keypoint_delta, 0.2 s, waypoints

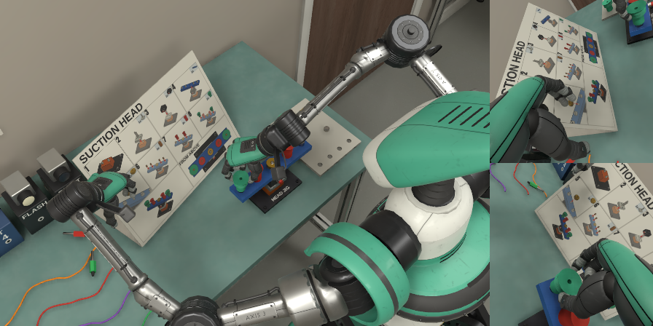R -16 1100 696, -3 100 -1, -99 -3 12, 17, tips 14 25 124, 15 69 125, 6 45 63, -10 43 56, -22 41 51. L -280 1047 588, 0 100 1, -29 0 -96, 65, tips 15 -7 125, 24 -87 126, 7 -87 125, -10 -41 66, -21 -39 59. Base. Camera 2099, 0 83 56, 100 1 0

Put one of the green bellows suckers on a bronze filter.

R500500500484500502515501499t502517495i502483495m500500500r500500500l500500500 L500500500499500496501500505t500500500i500500500m500500500l500500500
